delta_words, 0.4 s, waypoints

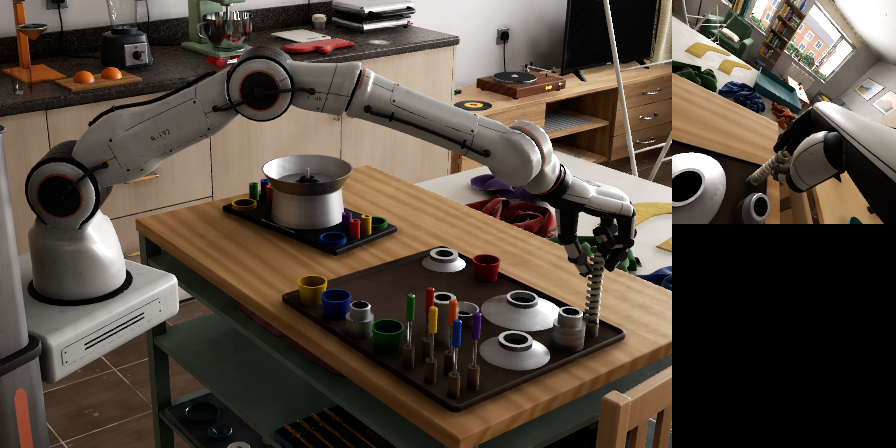R 453 683 1538, 20 98 8, 91 -21 35, 19, tips 21 45 177, 34 85 179, 9 86 178, -14 57 92, -30 55 83. Base. Camera 1703, 0 37 93, 100 0 0

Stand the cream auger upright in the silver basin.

R left 7 up 39 away 8 close 16t501516495i498491497m500492497r500500494l501501495 B500500500
